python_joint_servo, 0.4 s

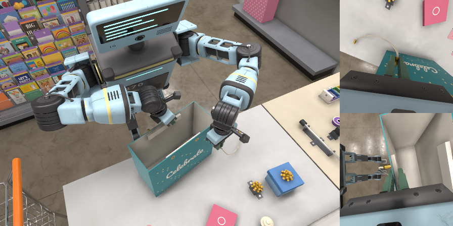R joints 144 24 -101 112 -59 60 -23, 391 21 264, -9 37 -92, 97 24 0, 13. L joints 133 28 -99 84 -77 90 70, 562 150 228, 0 1 -100, 25 -97 -1, 10. Torso joints 401. Base. Camera 918 -173 1043, -57 21 -79, 41 91 -5
right.servo_j([2.513, 0.411, -1.767, 1.948, -1.021, 1.051, -0.400])
right.gripper.move(0.013)
left.servo_j([2.313, 0.495, -1.727, 1.473, -1.339, 1.571, 1.216])
left.gripper.move(0.010)
torso.move(0.401)
base.move(0.000, 0.000, 0.000)

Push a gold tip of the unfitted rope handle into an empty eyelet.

right.servo_j([2.513, 0.410, -1.767, 1.947, -1.020, 1.052, -0.400])
right.gripper.move(0.000)
left.servo_j([2.344, 0.361, -1.688, 1.410, -1.305, 1.608, 1.279])
left.gripper.move(0.000)
